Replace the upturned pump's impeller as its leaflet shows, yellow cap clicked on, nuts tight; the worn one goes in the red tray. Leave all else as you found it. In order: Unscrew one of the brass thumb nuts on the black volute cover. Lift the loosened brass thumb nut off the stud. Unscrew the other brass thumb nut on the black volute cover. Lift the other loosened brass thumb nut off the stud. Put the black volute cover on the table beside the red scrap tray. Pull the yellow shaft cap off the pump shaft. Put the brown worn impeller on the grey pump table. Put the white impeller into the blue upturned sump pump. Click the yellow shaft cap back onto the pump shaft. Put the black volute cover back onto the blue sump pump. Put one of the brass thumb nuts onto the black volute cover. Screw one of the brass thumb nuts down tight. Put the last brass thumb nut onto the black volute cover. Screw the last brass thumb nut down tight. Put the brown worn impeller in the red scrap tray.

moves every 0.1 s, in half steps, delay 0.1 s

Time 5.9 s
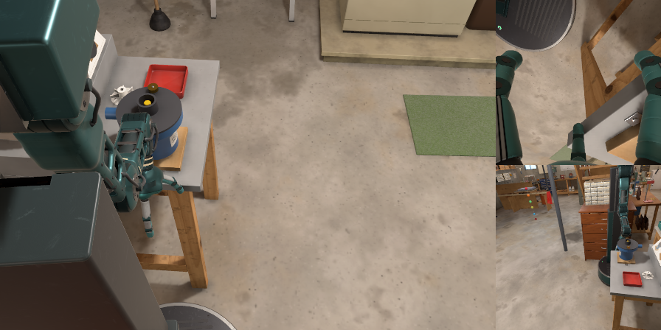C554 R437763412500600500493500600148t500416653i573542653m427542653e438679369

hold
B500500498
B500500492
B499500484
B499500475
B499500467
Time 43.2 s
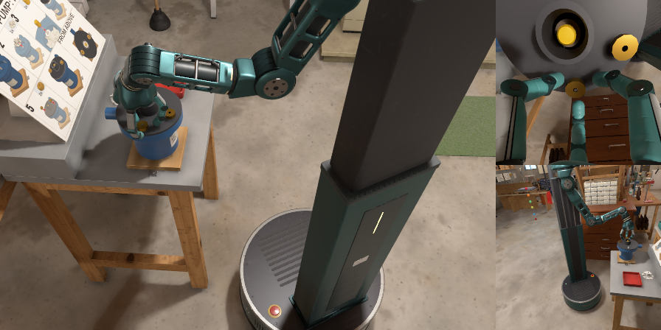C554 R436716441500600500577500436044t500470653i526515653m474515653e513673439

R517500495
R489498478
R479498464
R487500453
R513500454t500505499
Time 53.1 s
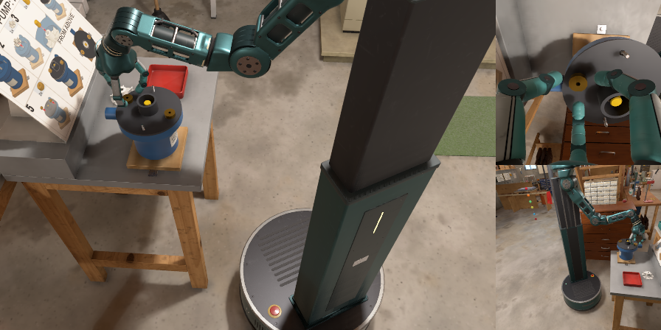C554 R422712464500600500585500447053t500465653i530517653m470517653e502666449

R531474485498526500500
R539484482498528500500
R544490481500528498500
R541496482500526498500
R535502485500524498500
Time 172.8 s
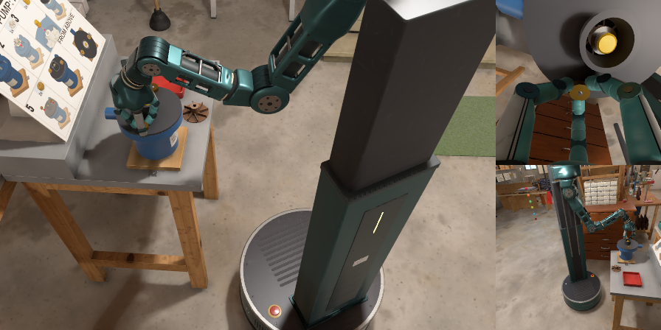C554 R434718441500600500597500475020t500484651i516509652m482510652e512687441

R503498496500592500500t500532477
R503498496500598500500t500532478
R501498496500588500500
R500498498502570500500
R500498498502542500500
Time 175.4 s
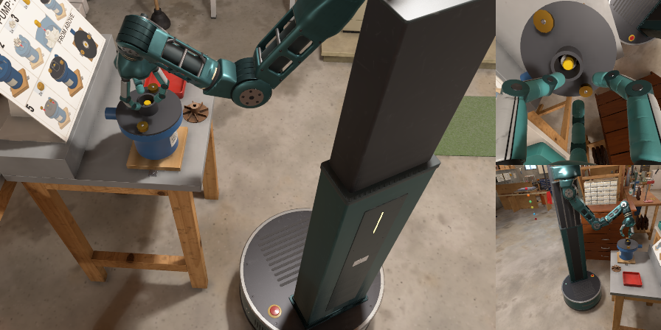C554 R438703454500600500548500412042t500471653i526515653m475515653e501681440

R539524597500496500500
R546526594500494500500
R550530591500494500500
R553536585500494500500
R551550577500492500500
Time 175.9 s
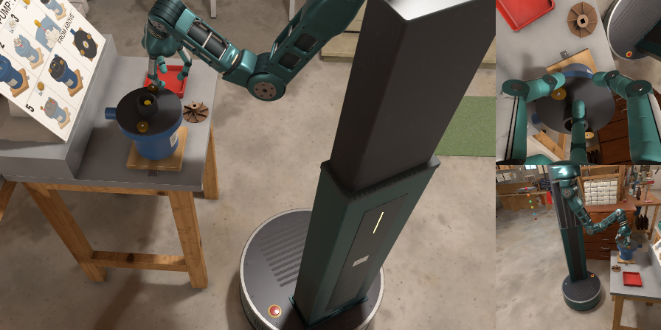C554 R450710479500600499552499415042t500471653i526515653m475515653e512687451

R547566564502490500500
R537584546502484500500
R526596530502480500500
R514598514500476500500
R505590505500474502500
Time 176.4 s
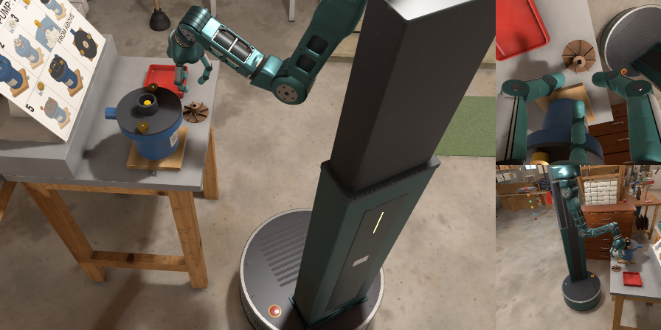C554 R459731492501600500564499423042t500471653i526515653m475515653e527693454

R500576500502478502500
R500556498502484502500
R500530498
hold
R500500500500500500500
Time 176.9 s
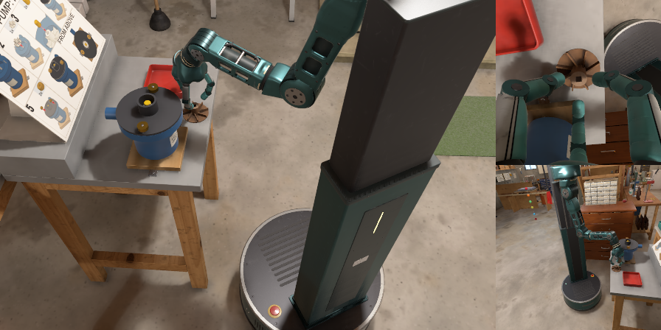C554 R460746493500600500574500433042t500471653i526515653m475515653e532694453

hold
R498502500
R498512500
R500524502
R500530502
R500530500
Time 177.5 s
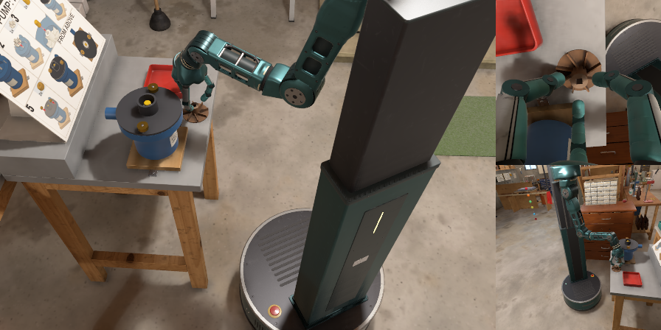C554 R459749493500600500574500433042t500471653i526515653m475515653e532694453

R500526500
R500520500
R500510500
R500502500
hold
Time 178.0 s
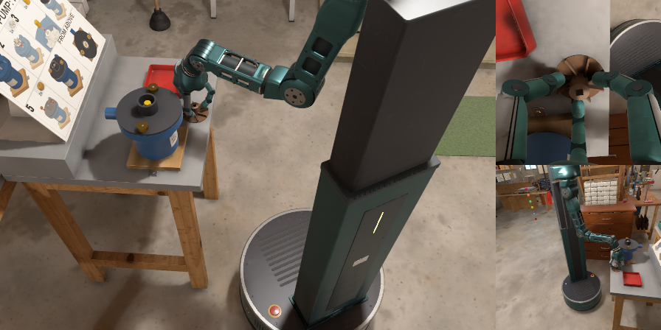C554 R459754493500600500574500433042t500471653i526515653m475515653e532694453

Rt500503500i497498500m503498500
Rt500506500i495497500m505497500
Ri495497500m505497500
Rt500506500i495497500m505497500
Rt500505500i495497500m505497500
Rt500506500i495497500m505497500
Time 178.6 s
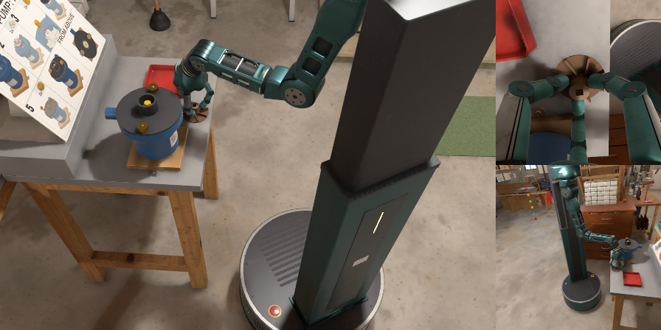C554 R459754493500600500574500433030t500478653i520512653m480512653e532694453

Rt500506500i495497500m505497500
Rt500503499i496497498m504497498
Rt500507496i489494494m511494494
Rt500512493i483490490m517491490
R500498500t500513493i482490490m518490490
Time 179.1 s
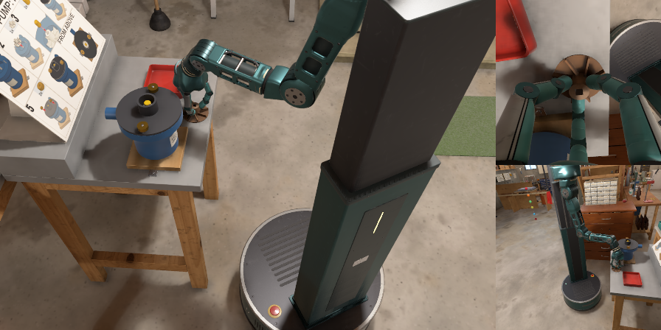C554 R460754493500600500574500433022t500482653i517510653m483510653e532694453

R500490500
R500480500
R500476500
R500478500
R500486500
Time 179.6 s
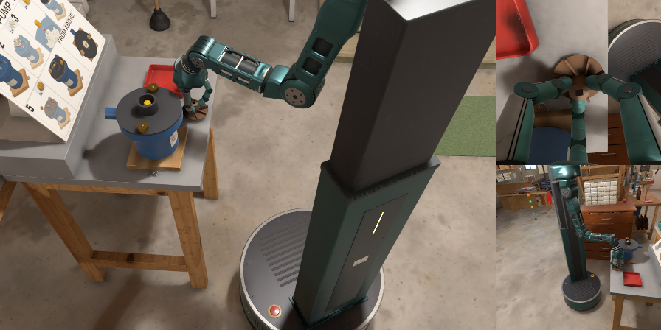C554 R460751493500600500574500433021t500482652i517510653m483510653e532694452

hold
hold
hold
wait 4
R495484505500498500500
R488470512
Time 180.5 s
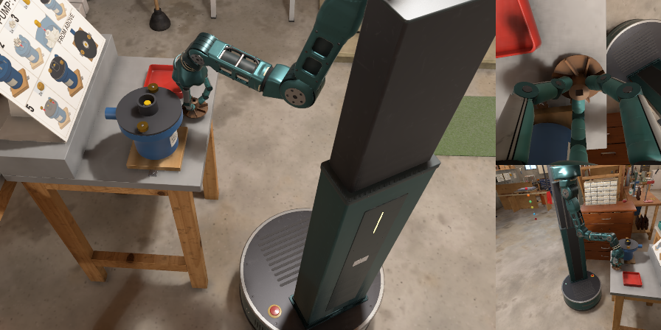C554 R460749493500600500574500433021t500482652i517510653m483510653e532694453

R473468528
R459474544
R448484559
R441492566
R440498570
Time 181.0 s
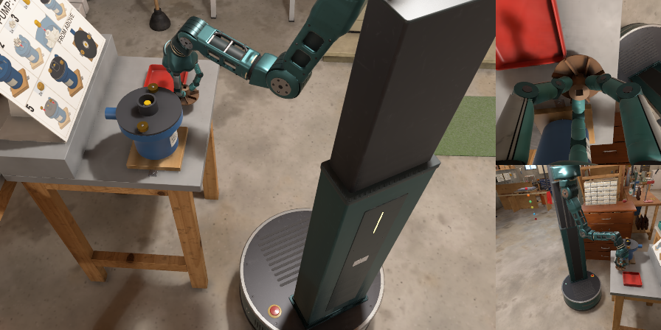C554 R451743502500600500575500434021t500482652i517510653m483510653e523691459

R444500570
R451502565
R459502554
R469500542
R479500531
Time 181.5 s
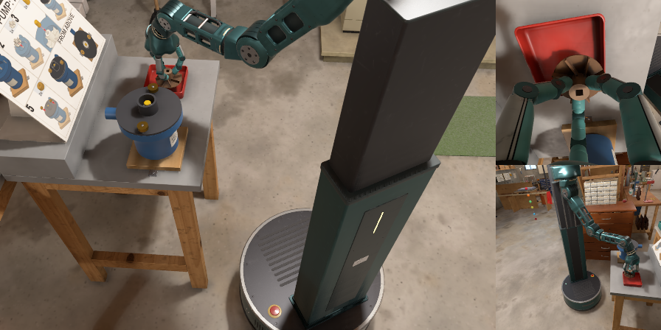C554 R437743519500600499575499434021t500482652i517510653m483510653e506679472

R489500517
R497500506502502500500
hold
hold
R500514498
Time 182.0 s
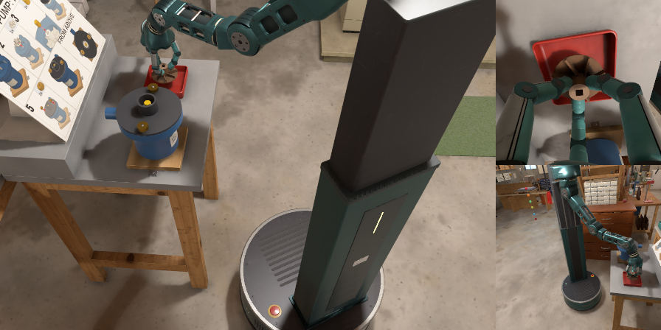C554 R434743523500600500574500433021t500482652i517510653m483510653e502674476

R500528498
R500536498
R500536500
R500530500
R500522500t500509496i487493493m513493493
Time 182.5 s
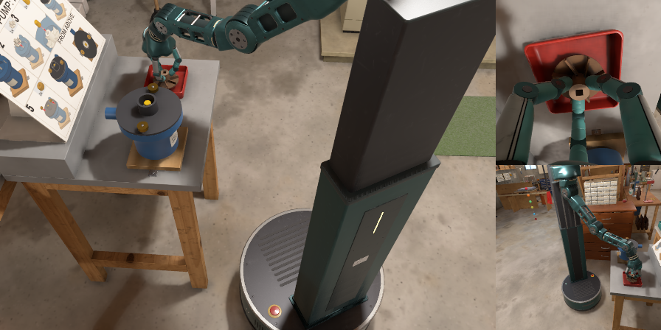C554 R434750523500600500574500433021t500482652i517510653m483510653e500672477

R500512500t500503499i495497498m505498498
R500506500t500499500i501500500m499500500
Rt500499500
R500502500t500498500i501501500m499501500
Rt500498500i502501500m498501500
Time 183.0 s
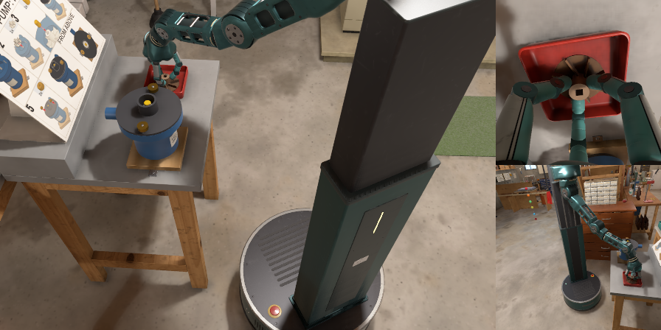C554 R434754523500600500574500433025t500480652i518511653m482510653e498670478

Rt500494500i505503500m495503500
Rt500492500i507504500m493504500
R502498500
R502496500
R500488500
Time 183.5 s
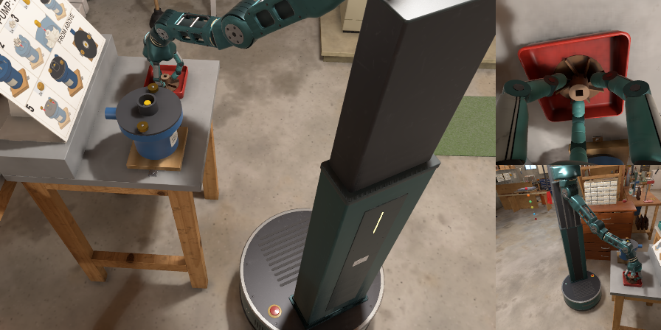C554 R434754523500600500574500433040t500472653i525514653m476514653e499671478

R500478500t500498500i501500499
R504466501500502500500t500493500i505503499m495503499
R508458501500506500500t500488500i510506500m490506500
R520448503500514500500t500488500i511506500m489506500
R530440505498518500500
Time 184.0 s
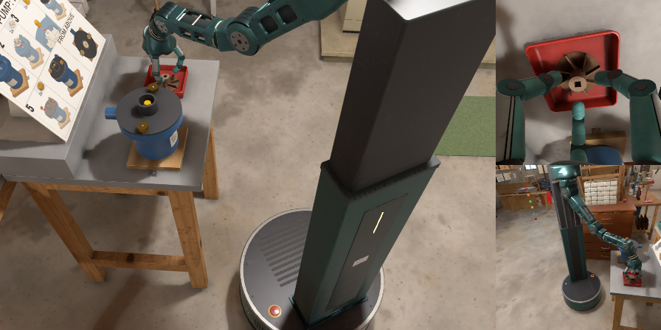C554 R435747523500600500573500432053t500464653i530517652m470517653e502675476

R536438506498520500500
R534442505500520500500
R530450503500518498500
R526458502500516498500
R520468501498512498500
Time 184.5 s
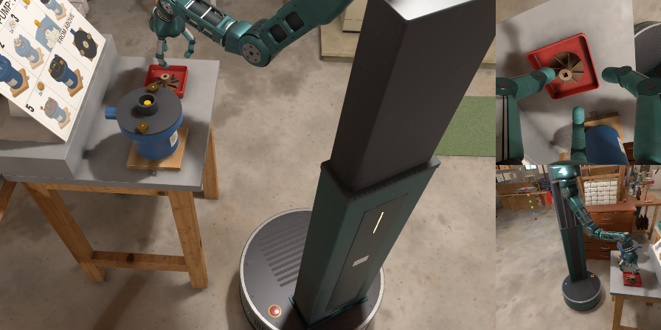C554 R444732524499600500560501420070t500457653i537522652m463521653e509680473

R514478502498508500500
R506488501500504500500
R502496500
hold
hold
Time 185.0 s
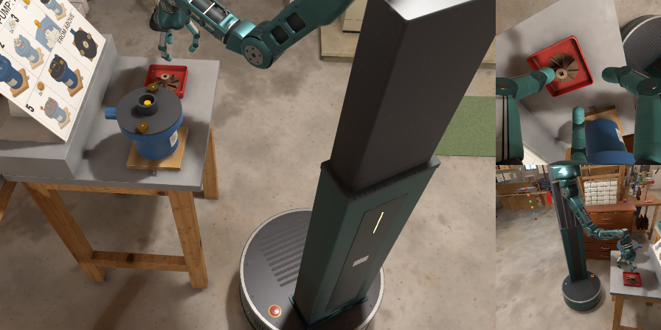C554 R447726524499600500555500416070t500457653i537522652m463521653e510681472

hold
hold
hold
hold
hold
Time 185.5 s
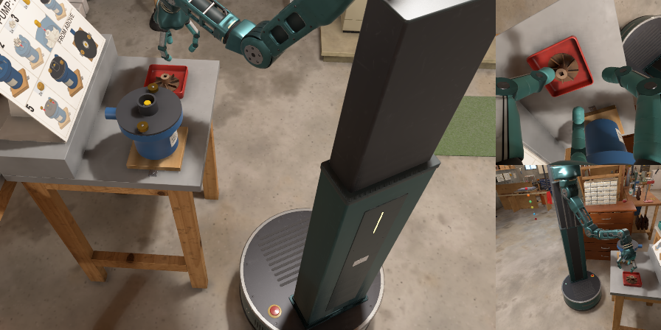C554 R447726525500600500555500416070t500457653i537522652m463521653e510681472

hold
hold
hold
hold
hold
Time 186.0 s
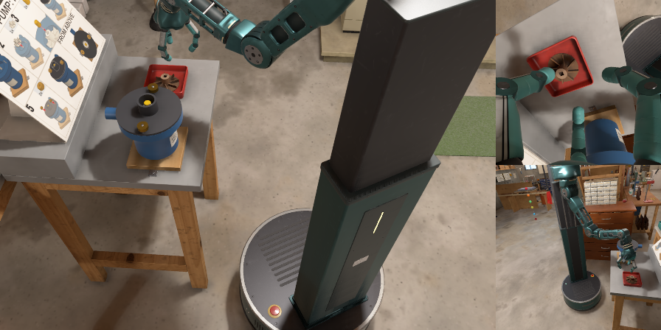C554 R447726525500600500555500416070t500457653i537522652m463521653e510681472

done
